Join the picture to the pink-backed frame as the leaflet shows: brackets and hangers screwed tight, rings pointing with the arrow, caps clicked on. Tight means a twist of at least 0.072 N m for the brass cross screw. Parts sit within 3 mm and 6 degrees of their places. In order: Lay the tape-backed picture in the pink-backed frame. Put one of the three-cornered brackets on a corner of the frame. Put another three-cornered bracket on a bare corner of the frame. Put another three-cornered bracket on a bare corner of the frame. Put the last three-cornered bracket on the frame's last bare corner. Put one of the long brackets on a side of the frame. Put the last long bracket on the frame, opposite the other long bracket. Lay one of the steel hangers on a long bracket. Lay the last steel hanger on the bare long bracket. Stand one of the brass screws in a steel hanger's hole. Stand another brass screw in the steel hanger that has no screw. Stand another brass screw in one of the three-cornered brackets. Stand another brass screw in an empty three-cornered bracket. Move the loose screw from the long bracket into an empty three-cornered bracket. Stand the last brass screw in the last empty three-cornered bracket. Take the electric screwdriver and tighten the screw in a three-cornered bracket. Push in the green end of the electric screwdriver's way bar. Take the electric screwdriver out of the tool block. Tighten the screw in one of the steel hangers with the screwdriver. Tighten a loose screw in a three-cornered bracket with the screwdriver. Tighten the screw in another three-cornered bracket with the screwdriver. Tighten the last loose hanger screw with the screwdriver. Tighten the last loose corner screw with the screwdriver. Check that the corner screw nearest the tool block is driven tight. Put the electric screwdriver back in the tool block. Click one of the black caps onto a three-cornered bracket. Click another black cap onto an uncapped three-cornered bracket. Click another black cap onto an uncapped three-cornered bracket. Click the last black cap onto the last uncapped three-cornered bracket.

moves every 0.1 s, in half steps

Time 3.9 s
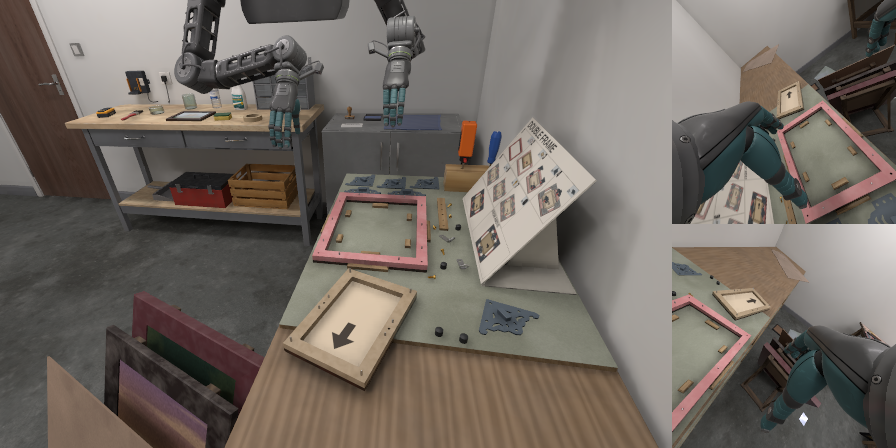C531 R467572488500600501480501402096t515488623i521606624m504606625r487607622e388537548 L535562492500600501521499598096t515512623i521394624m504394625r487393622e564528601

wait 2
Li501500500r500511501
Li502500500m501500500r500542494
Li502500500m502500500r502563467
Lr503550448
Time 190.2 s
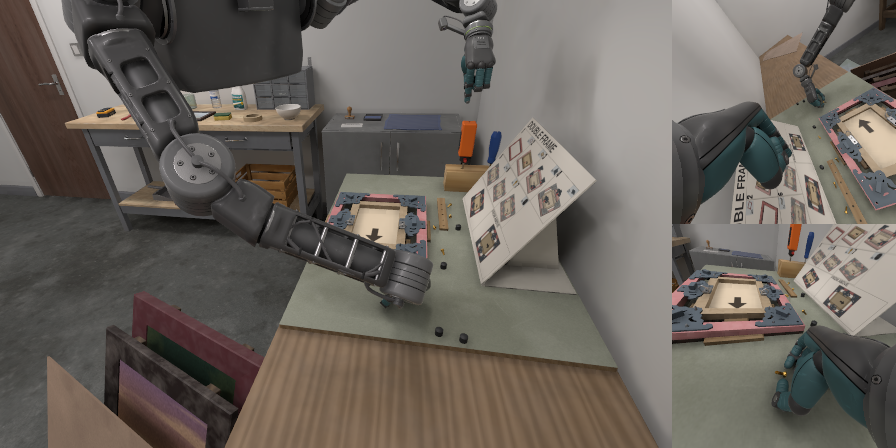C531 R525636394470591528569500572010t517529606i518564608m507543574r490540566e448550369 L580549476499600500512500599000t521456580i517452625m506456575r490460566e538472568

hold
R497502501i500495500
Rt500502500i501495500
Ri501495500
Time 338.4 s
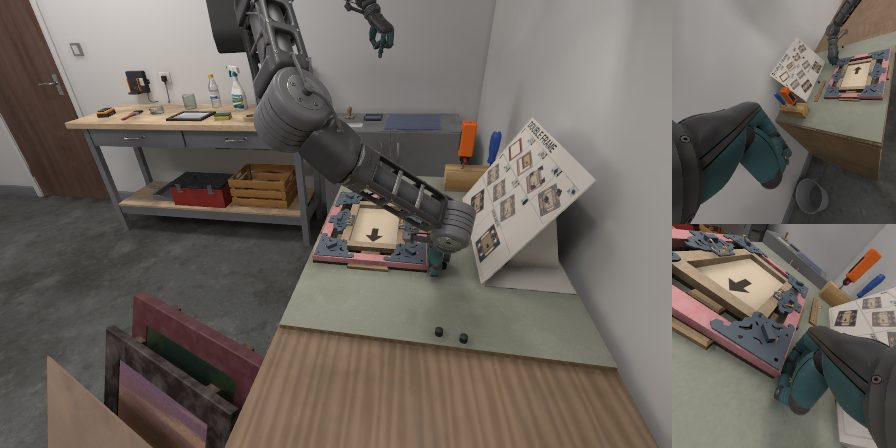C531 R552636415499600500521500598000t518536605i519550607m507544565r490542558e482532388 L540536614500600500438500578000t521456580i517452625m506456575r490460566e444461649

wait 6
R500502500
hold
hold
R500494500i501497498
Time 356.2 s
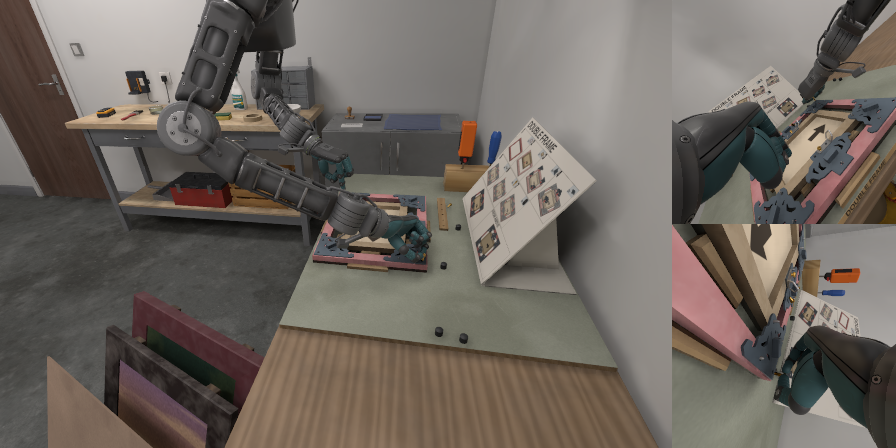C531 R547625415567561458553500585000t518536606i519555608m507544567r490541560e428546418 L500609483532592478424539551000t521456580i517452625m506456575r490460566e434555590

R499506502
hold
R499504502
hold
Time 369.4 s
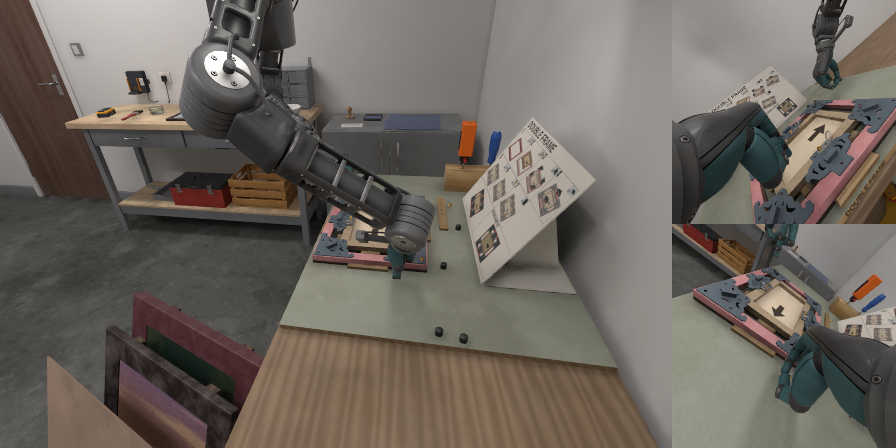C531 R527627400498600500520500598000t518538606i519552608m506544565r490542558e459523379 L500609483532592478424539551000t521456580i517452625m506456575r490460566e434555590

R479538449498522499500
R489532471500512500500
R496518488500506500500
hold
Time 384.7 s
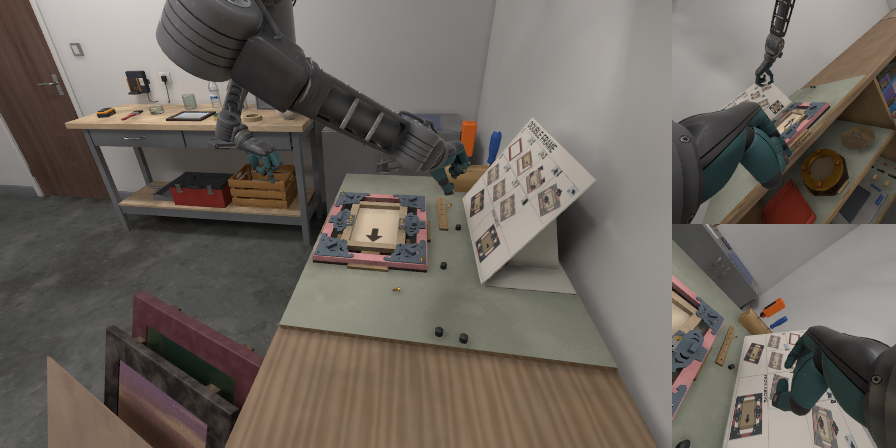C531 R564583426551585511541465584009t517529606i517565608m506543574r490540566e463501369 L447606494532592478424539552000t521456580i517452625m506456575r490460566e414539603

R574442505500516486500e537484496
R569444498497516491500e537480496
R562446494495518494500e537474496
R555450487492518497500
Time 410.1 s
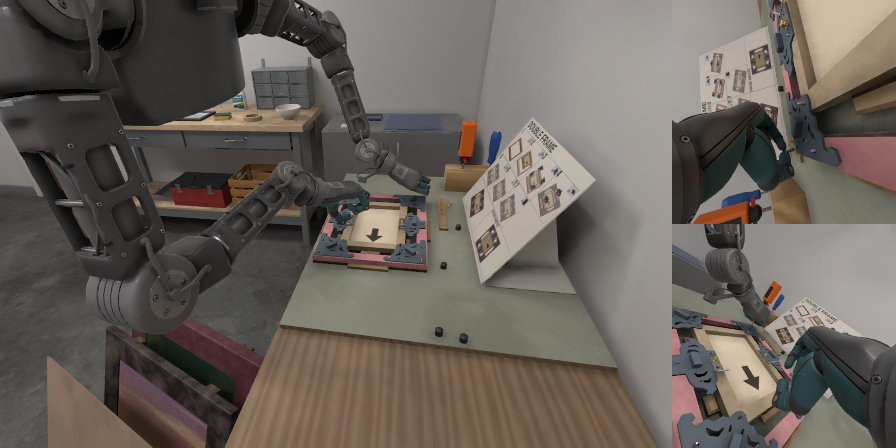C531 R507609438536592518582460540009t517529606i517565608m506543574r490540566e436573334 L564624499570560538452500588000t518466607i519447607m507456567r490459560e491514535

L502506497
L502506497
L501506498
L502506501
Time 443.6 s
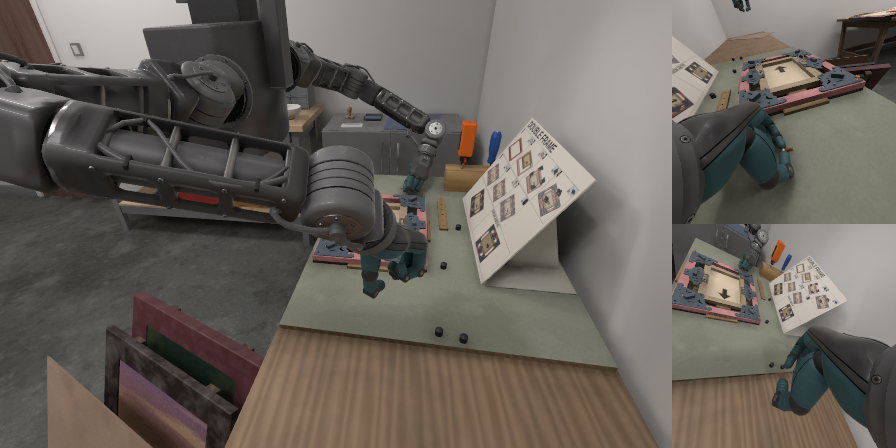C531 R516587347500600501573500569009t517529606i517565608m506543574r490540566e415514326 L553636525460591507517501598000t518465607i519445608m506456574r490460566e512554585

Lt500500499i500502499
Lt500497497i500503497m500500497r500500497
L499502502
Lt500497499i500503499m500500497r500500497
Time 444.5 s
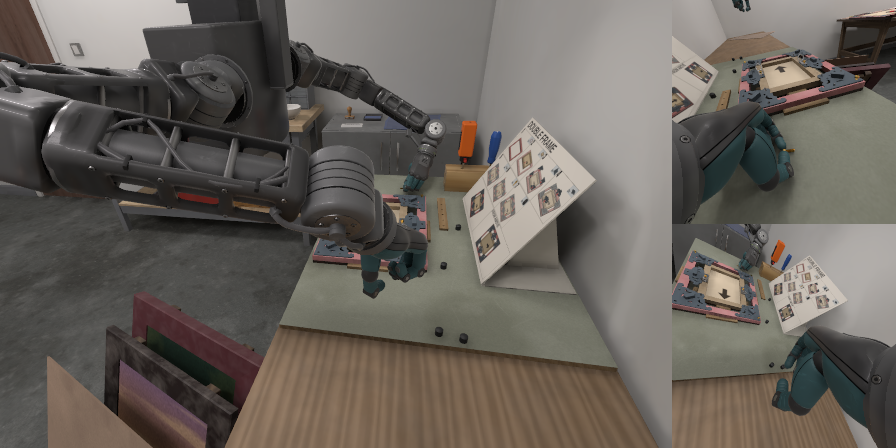C531 R516587347500600501573500569009t517529606i517565608m506543574r490540566e415514326 L553636525460591507517501598000t518465606i519446608m507456568r490459560e512554585

Lt501496499i501503499
L497502501i501503498m500500498r500499499
Lt501496498r500499498
Li500504498m500499498
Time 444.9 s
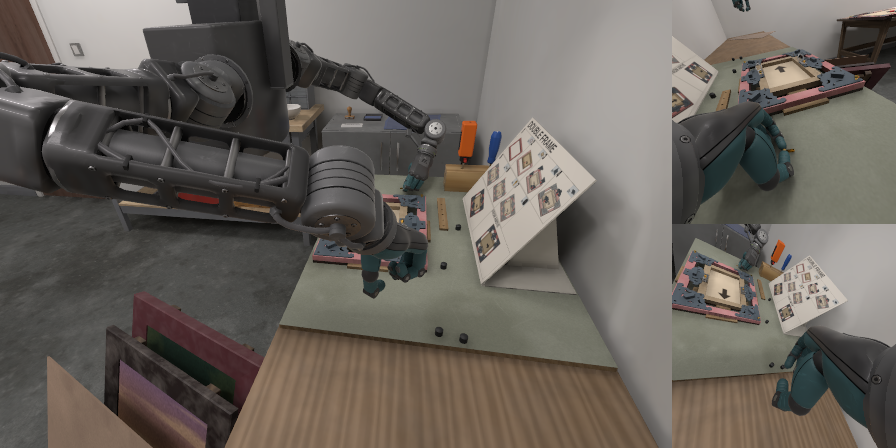C531 R516587347500600501573500569009t517529606i517565608m506543574r490540566e415514326 L553636525460591507517500598000t518465606i519446608m507456567r490458559e511554585

Lt500497499i500503499
hold
Lt501496498m500500499r500500499
R504504505501494498500 L500498500
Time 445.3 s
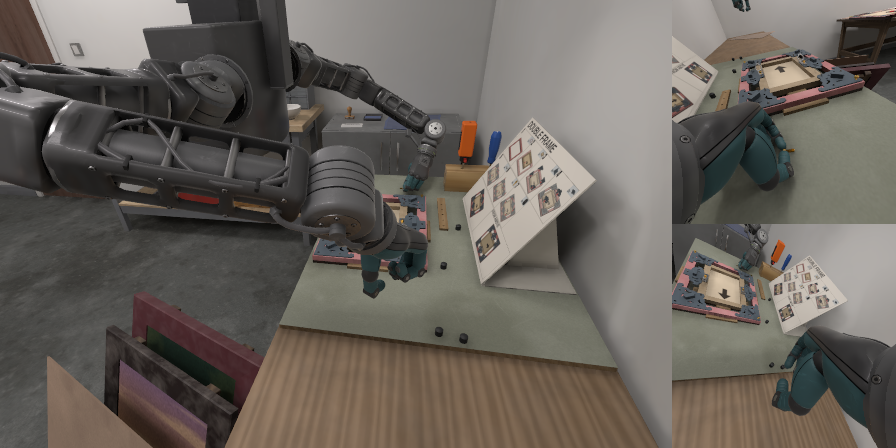C531 R516587347500600501573500569009t517529606i517565608m506543574r490540566e415514326 L553636525460591507517500598000t518465606i519446608m507455565r490458558e511554585

R510510514505486496500 L500492500
R514514519507478493500 L503482495
R517516521510472492500 L508474488t500498499i501502499m500500501r500500501
R515518520510468492500 L515468467499498494500m500501502r500500502
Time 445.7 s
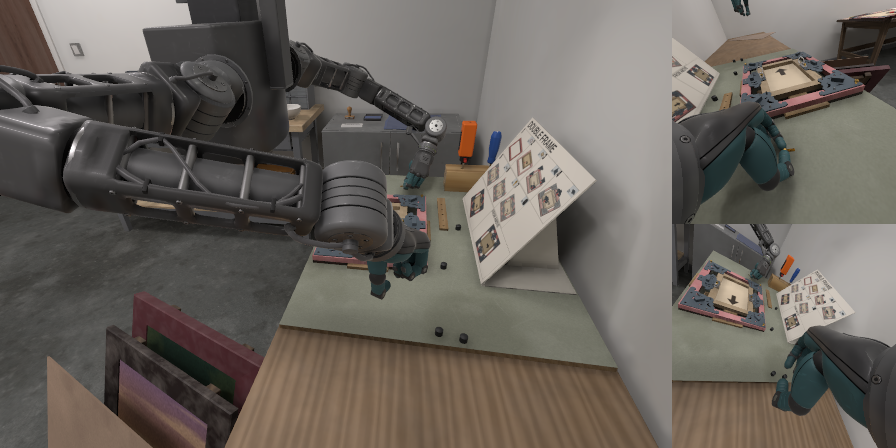C531 R518590351503600506562493578009t517529606i517565608m506543574r490540566e419519324 L553633524460591507517500598000t518464606i519446608m507455565r490458558e512553586

R515518520510466492500 L519464443499496487500
R515520517512466493500 L513462420497494479500m500500502r500501502
R515522517513466495500 L501464406495494472500
R513524516513466495500 L484470399495492468500
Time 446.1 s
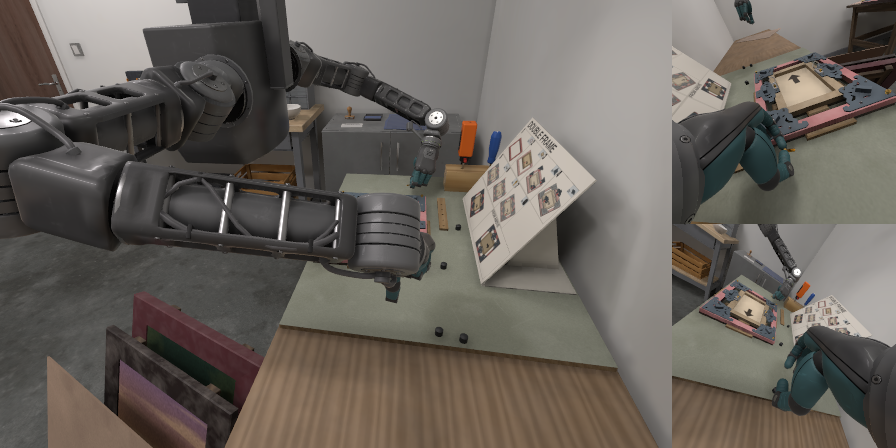C531 R522594355506599515541484590009t517529606i517565608m506543574r490540566e426527321 L556625509472596504514500599000t518464606i520446608m507456567r490459560e512552585

R512524515513466495500 L471474396496492466500e498488506
R513526513512466496500 L461480396495492465500i500503498
R513528513514466497500 L456484398495492465500t500497499i500504498
R512528511513466499500 L446488401496492466500m500500499r500499499
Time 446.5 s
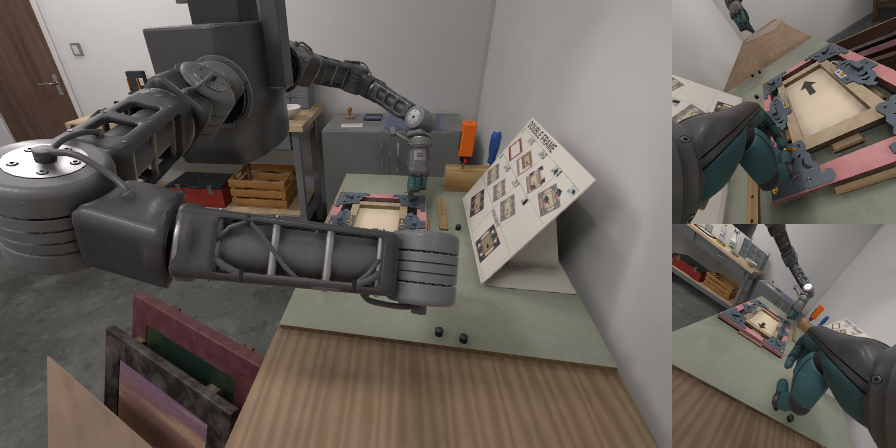C531 R524599359504596526517473595009t517529606i517565608m506543574r490540566e436536320 L550621488496600501508499600000t518464606i519447608m507456567r490459560e513551586

R510530510513468499500 L442488400496492466500t500496499r500499498
R510530507513468499500 L438492402496494466500t500497499m500500498
R508532506514466500500 L437494404498494464500t500498500m500500499
R505532503512470501500 L433496406499492466500m500500501r500500501
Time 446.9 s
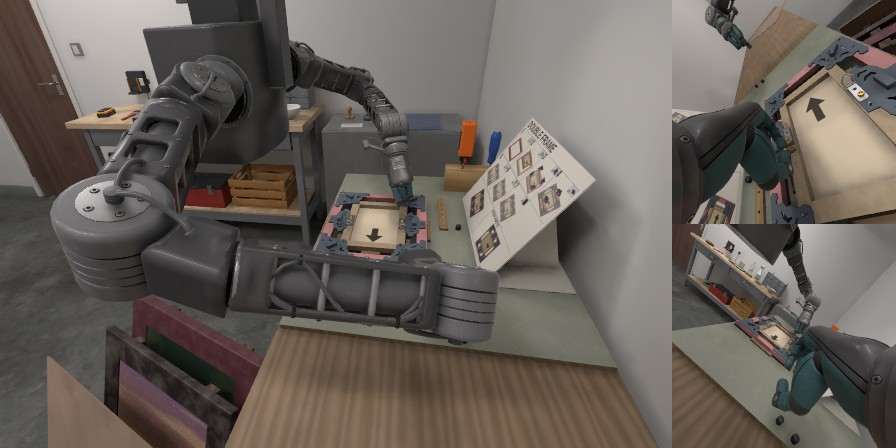C531 R526605361497593536494463593009t517529606i517565608m506543574r490540566e447546322 L538620468520598500503499600000t518464606i519447608m507456566r490458558e517558579

R503530502509476501500 L432496408499490466500
R500520500506486502500 L428498410500492464500r500501501
R500508500502494501500 L424500412500492464500t501497498e510590396
L422502416500492464500t500497498i500503499e502588383
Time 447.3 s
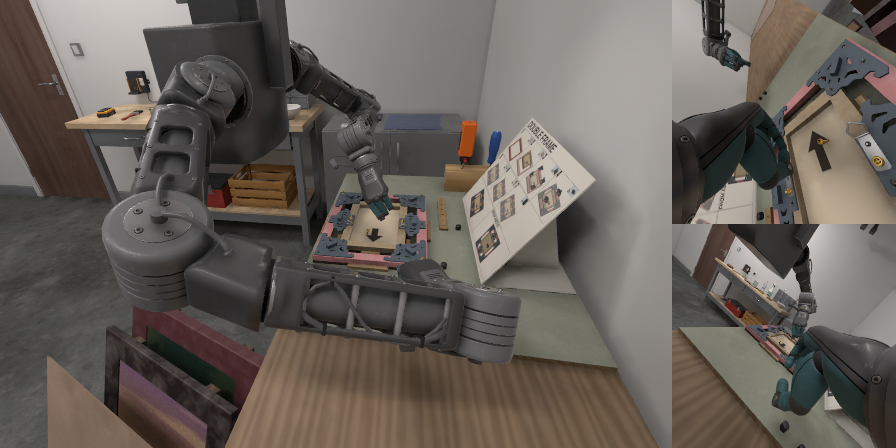C531 R526610361492591540484459590009t517529606i517565608m506543574r490540566e453551324 L524619449543590503497499600000t518462606i519449607m507456567r490459560e521576561

L420504419500492464500t500497499m500500499r500499499e489584374
L425506432502492468500t500497499m500500498e479572384
L455502462501496481500t500497499i501503499r500499498
R502500501 Lt500496499
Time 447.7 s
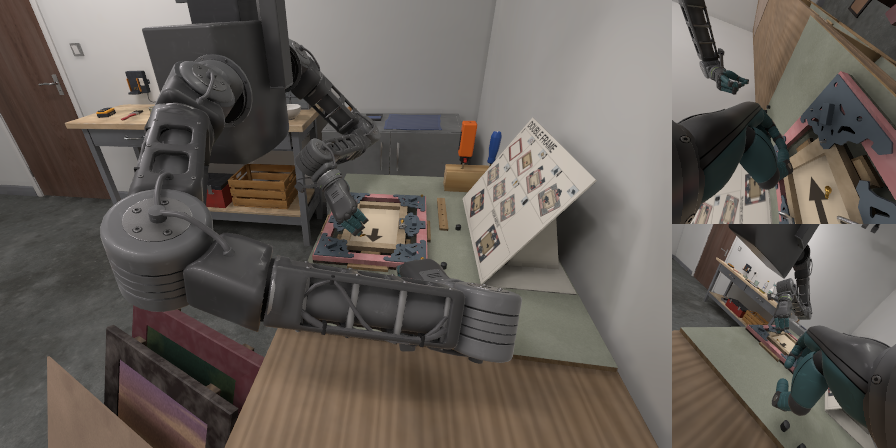C531 R526609361492591540484459590009t517529606i517565608m506543574r490540566e453551324 L510619436560580506492499600000t518461606i519450607m507456566r490458558e518589539

L504502505m500500499
Lt500498499i500501499
Lt500498499m500500501r500501501
Lm500500502r500501502
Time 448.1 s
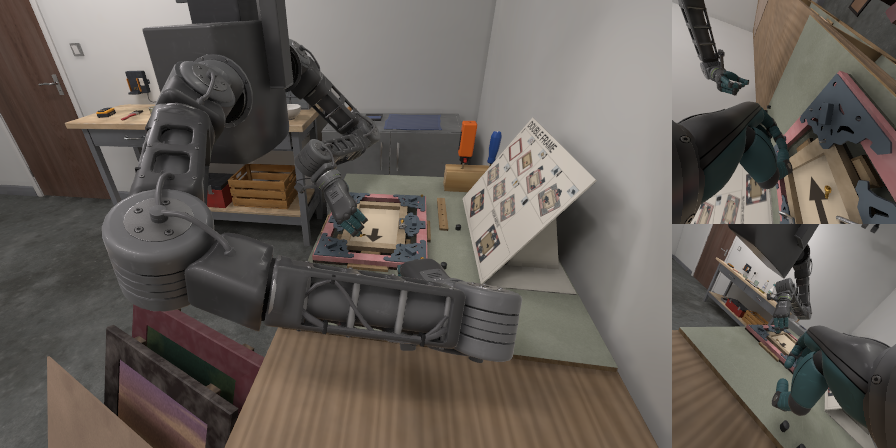C531 R526610361492591540484459590009t517529606i517565608m506543574r490540566e453551324 L511619436560580506492499600000t518461606i520450607m507456565r490458558e518589540

hold
Lt500501500i499498500m500501503r500500503
Lt500506501i499491500m499501505r500501505
Lt500509502i498487501m499500503r500501506
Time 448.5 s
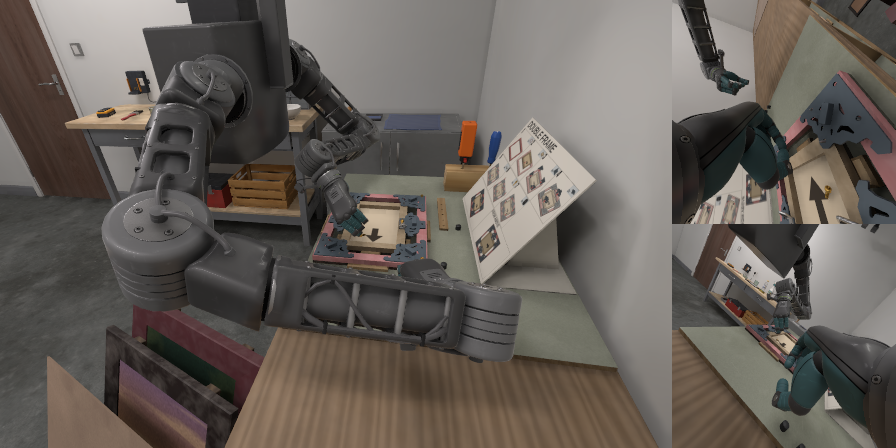C531 R526610361492591540484459590009t517529606i517565608m506543574r490540566e453551324 L511619436560580506492499600000t518463606i519446607m507457569r490459562e518589540

Lt500509502m500500502
Lt500505500i499494500m500500502
Lt500502499
Lm500500502
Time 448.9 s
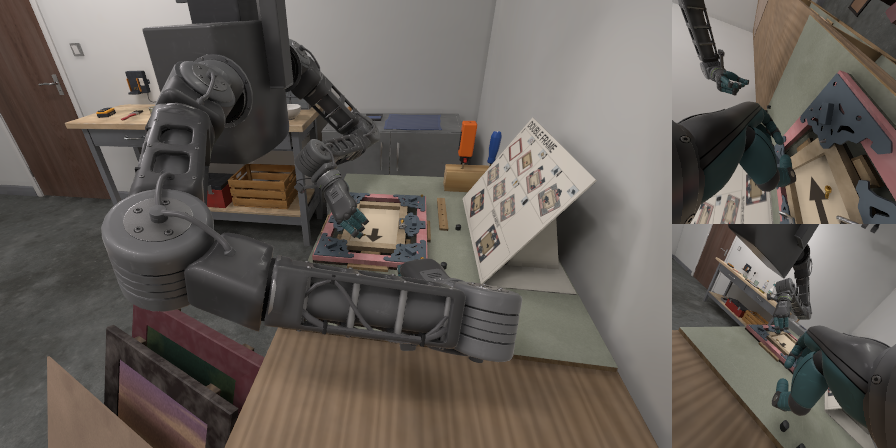C531 R526610361492591540484459590009t517529606i517565608m506543574r490540566e453551324 L511619436560580506492499600010t517471607i518435608m506457573r490460566e518589540

Lm500500502
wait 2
L500494500
L500488500
L500480500
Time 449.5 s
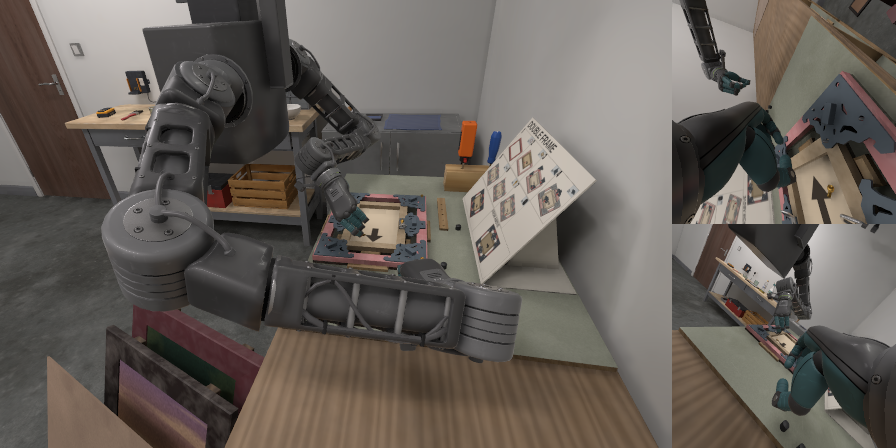C531 R526610361492591540484459590009t517529606i517565608m506543574r490540566e453551324 L511618436560580506492499600010t517471607i518435608m506457574r490460566e518589540

L498474499
L498466499
L500462500
L500474500
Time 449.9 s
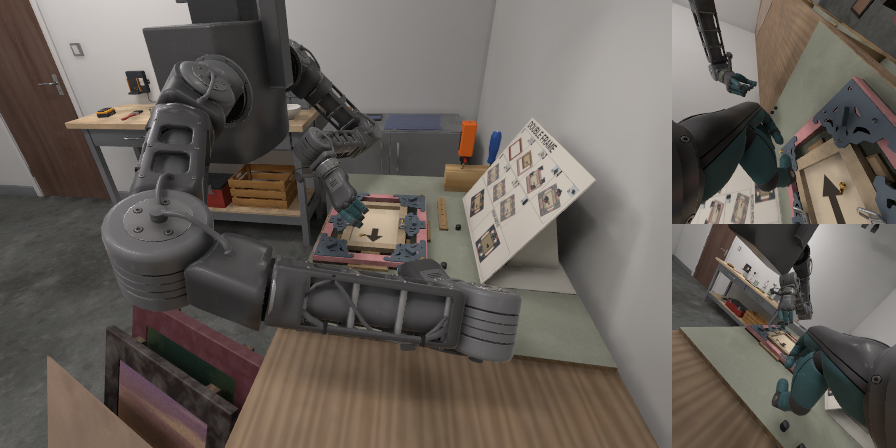C531 R526610361492591540484459590009t517529606i517565608m506543574r490540566e453551324 L511611436560580505492499600010t517471607i518435608m506457574r490460566e519589538

hold
hold
hold
hold
L507498512500498507500t500498499i500502499
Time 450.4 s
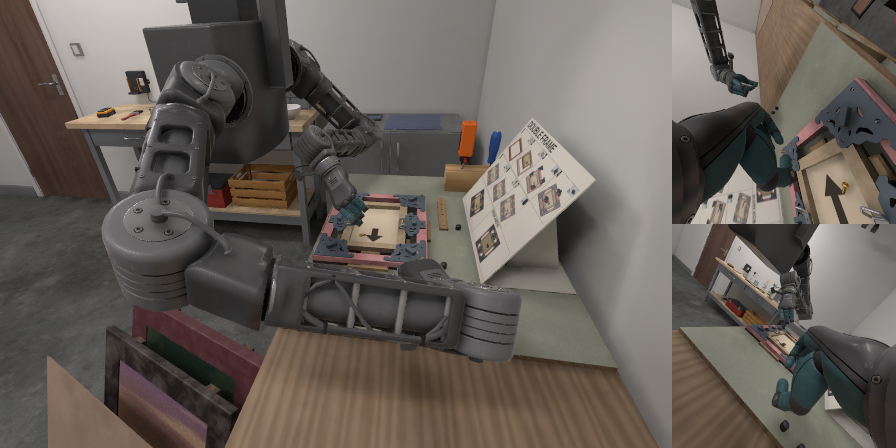C531 R526610361492591540484459590009t517529606i517565608m506543574r490540566e453551324 L511611436560580505492499600010t517471607i518435608m506457574r490460566e519588537

L510498524499498516500t500496498i500504498m500500497r500500497
L512504535498496525500t500498500i500501500m500499500r500501500
L515514539496496531500t500501501m500500501r500500501
L516522537495496535500
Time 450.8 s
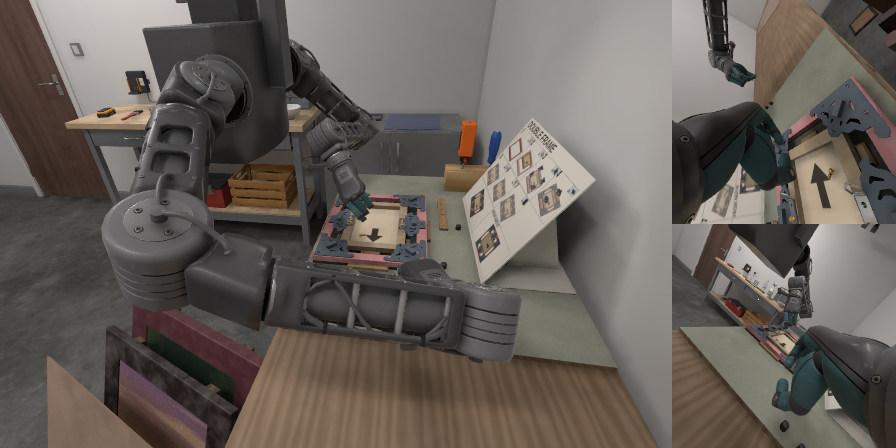C531 R526610361492591540484459590009t517529606i517565608m506543574r490540566e453551324 L513612443544590505490499599008t517469606i518437607m506457573r490460566e518586547

L515528535495494535500t500501500
L515532532495494535500e490476558
L513536528495496535500e490474554
L513540523495496535500
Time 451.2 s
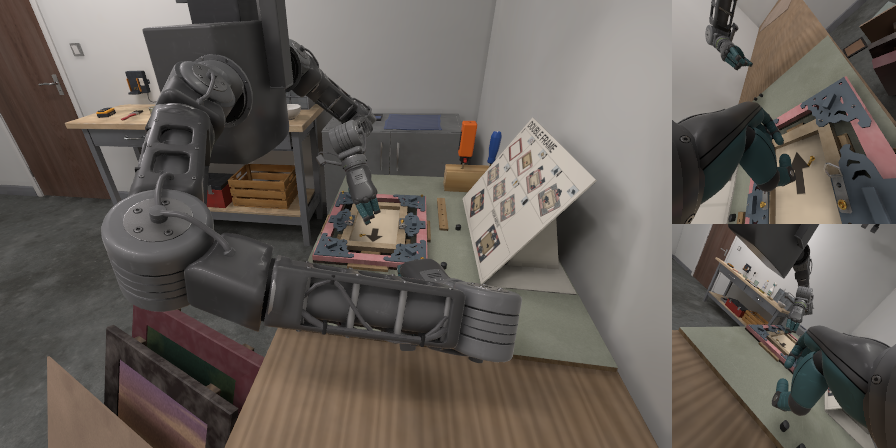C531 R526609361492591540484459590009t517529606i517565608m506543574r490540566e453551324 L515620450520598503486499599008t517470606i518436607m506457574r490460566e516581560

L512544518494494534500
L508542513494494530500
L506534509496496524500
L503520502498498513500
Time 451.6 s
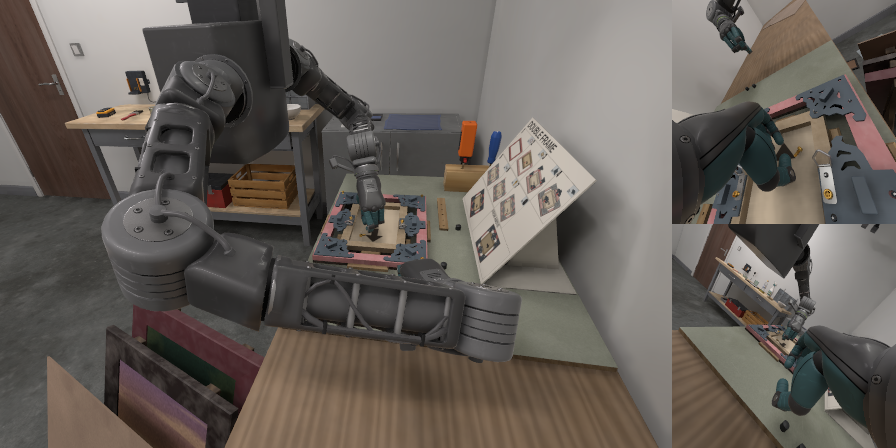C531 R526610361492591540484459590009t517529606i517565608m506543574r490540566e453551324 L516627452500600500483500598008t517470606i518436607m506457574r490460566e514579566

L502508501
hold
hold
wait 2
L498502499
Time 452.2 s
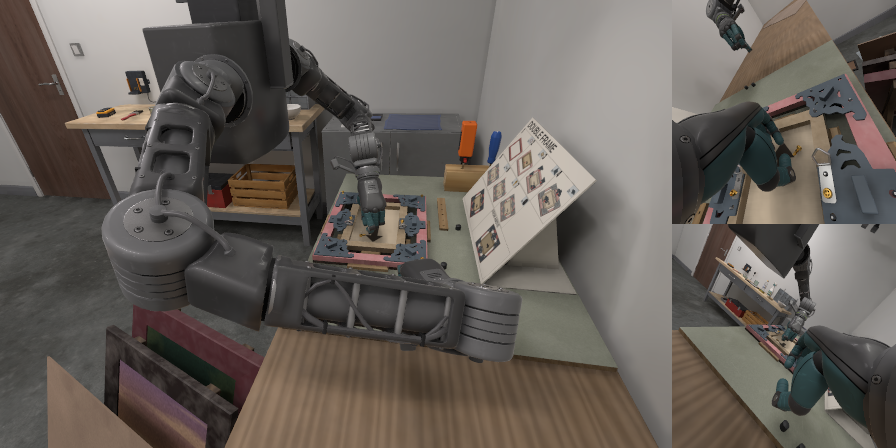C531 R526610361492591540484459590009t517529606i517565608m506543574r490540566e453551324 L516628452499600500483499598008t517470606i518436607m506457574r490460566e513579566

L496506499
L494508498
L493508500
L493508500
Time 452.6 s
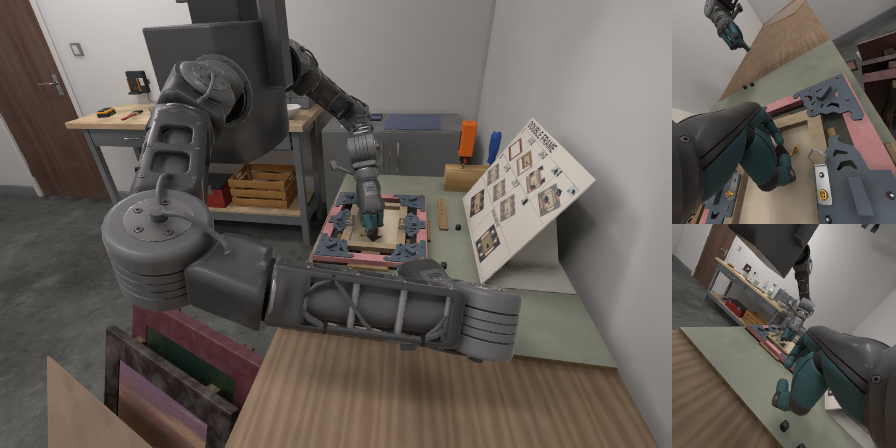C531 R526610361492591540484459590009t517529606i517565608m506543574r490540566e453551324 L514629452499600501483499598008t517470606i518436607m506457574r490460566e513580566

L493508500
L494510498500498500500
L496510499
L496508499
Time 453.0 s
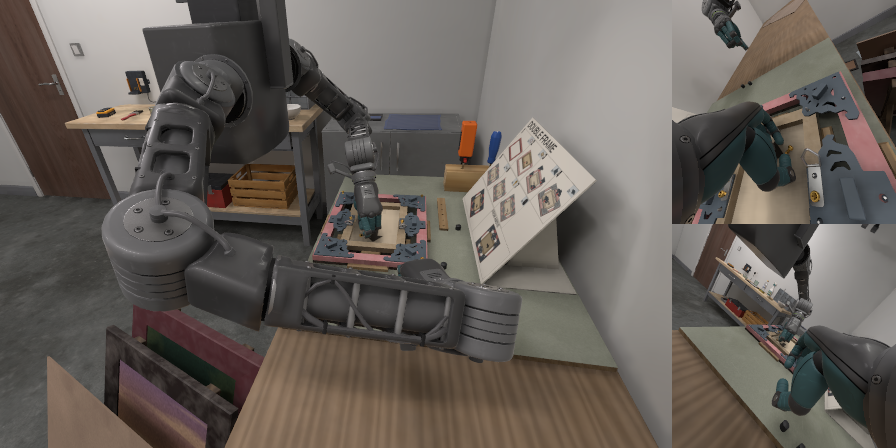C531 R526610361492591540484459590009t517529606i517565608m506543574r490540566e453551324 L513631452499600501482499598008t517470606i518436607m506457574r490460566e512581566

L498508499
L498508499
L500510500
L500510500
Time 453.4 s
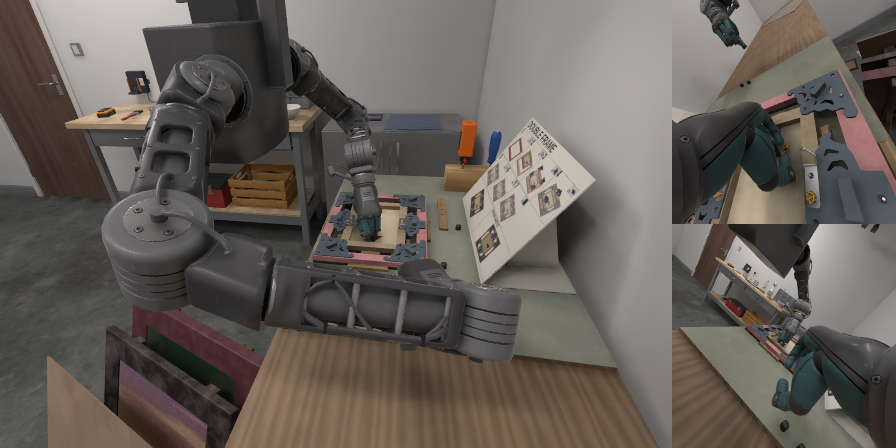C531 R526610361492591540484459590009t517529606i517565608m506543574r490540566e453551324 L513633451499600501482499598008t517470606i518436607m506457574r490460566e511582566

L500508500
L500506500
L500508500
L500500500
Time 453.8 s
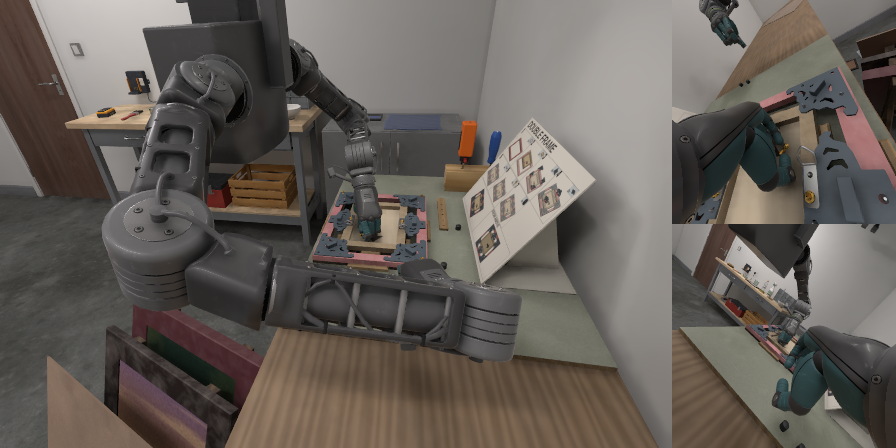C531 R526610361492591540484459590009t517529606i517565608m506543574r490540566e453551324 L513634451499600500482500598008t517470606i518437607m506457574r490460566e511582566

Li500499502
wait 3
Li499499501
hold
hold
L499502502t500495500i500505500
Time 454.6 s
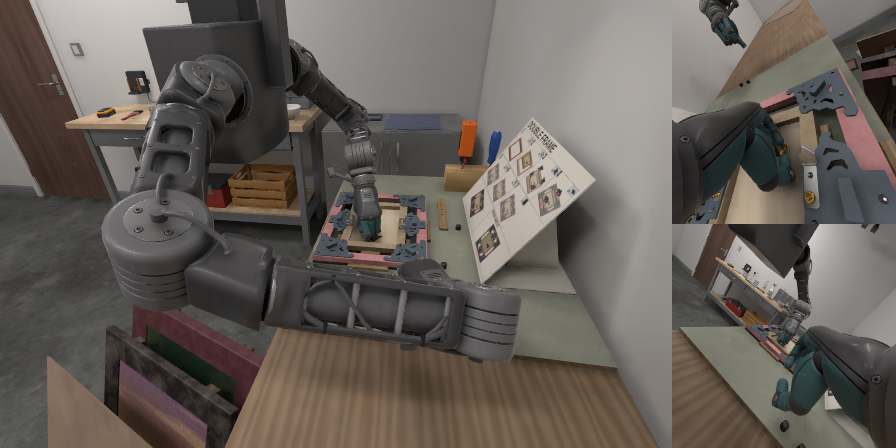C531 R526610361492591540484459590009t517529606i517565608m506543574r490540566e453551324 L513634451499600500482500598008t517470606i518437608m506457574r490460566e511582565

hold
Li501505500
Li501505500
Lt500499500
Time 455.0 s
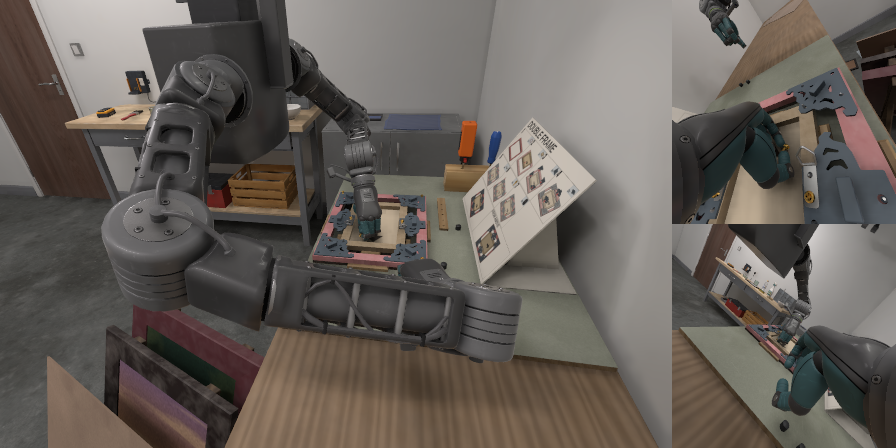C531 R526610361492591540484459590009t517529606i517565608m506543574r490540566e453551324 L513634451499600500482500598000t517465606i519442608m506457574r490460566e511582566

Lt500502500i500505500
Lt500504500i500504500
Li500504500
Lt500497499i500501499r500500499
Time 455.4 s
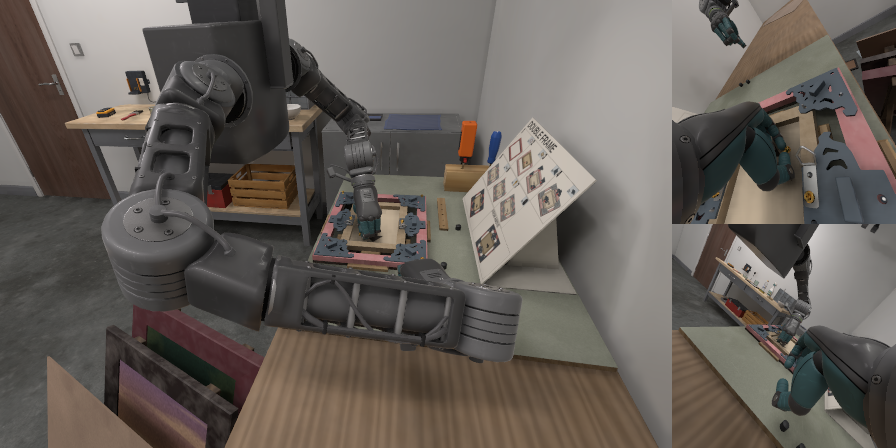C531 R526610361492591540484459590009t517529606i517565608m506543574r490540566e453551324 L513634451499600500482499598000t517467606i519447607m506457574r490460566e511582566

Lt500494499i500501499m500500497r500500497
L500500500
L500500500i500501499m500500497r500500497
Lt500498499i500502499m500500497r500500497
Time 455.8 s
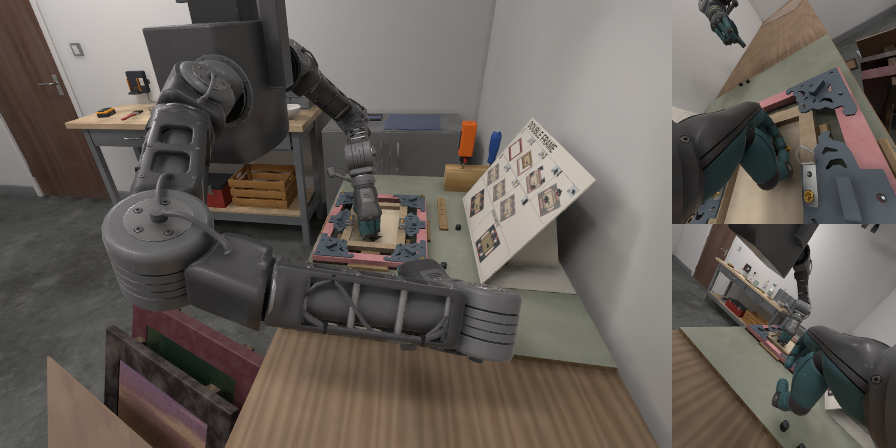C531 R526610361492591540484459590009t517529606i517565608m506543574r490540566e453551324 L513634452499600501482499598000t517463605i519448607m506457571r490460563e511582566

L500502500t501498499m500500497
Lm500500497r500500497
L500504500i500503499m500500497
Lm500500497r500499498
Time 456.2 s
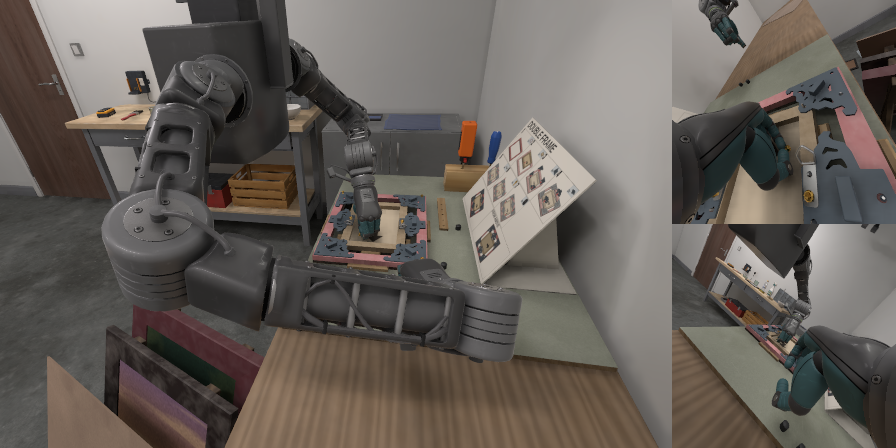C531 R526610361492591540484459590009t517529606i517565608m506543574r490540566e453551324 L513634451499600500482500598000t518463605i519448606m507457567r490459559e511582566

L500502500m500499498r500499498
Lt500497499m500499498
hold
hold
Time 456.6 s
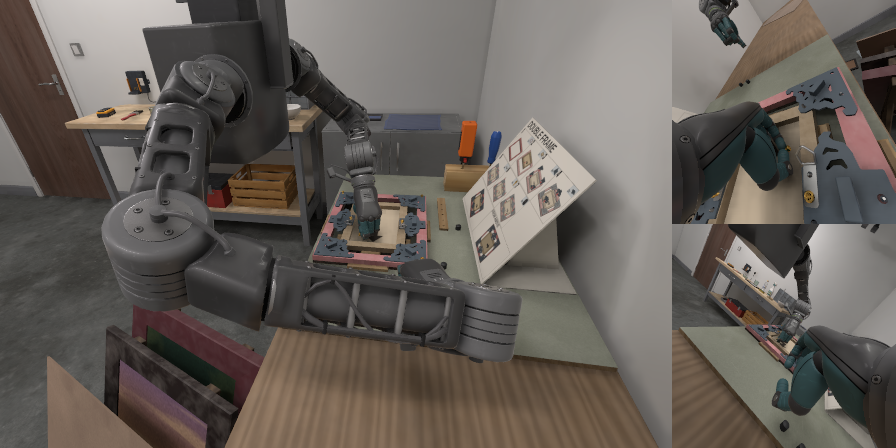C531 R526610361492591540484459590009t517529606i517565608m506543574r490540566e453551324 L513634451499600500482499598000t518463605i519448607m507456564r490459557e511582566

hold
hold
hold
hold
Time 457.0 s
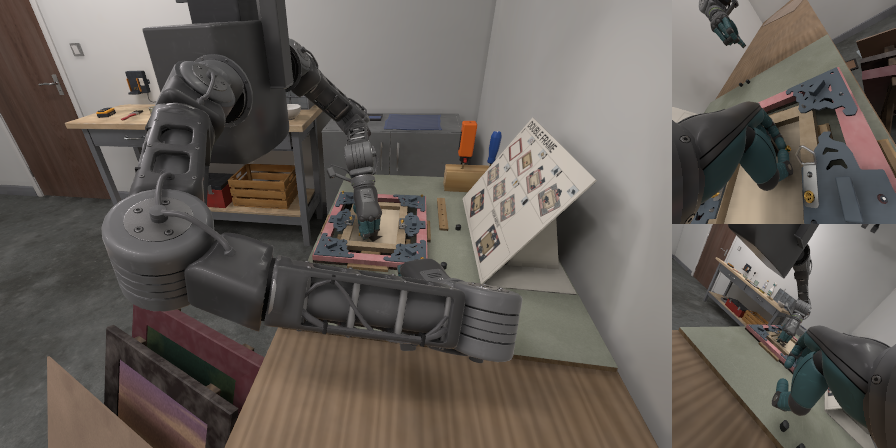C531 R526610361492591540484459590009t517529606i517565608m506543574r490540566e453551324 L513634451499600500482499598000t517463605i519448607m507456564r490459557e511582566

hold
hold
hold
L500494500
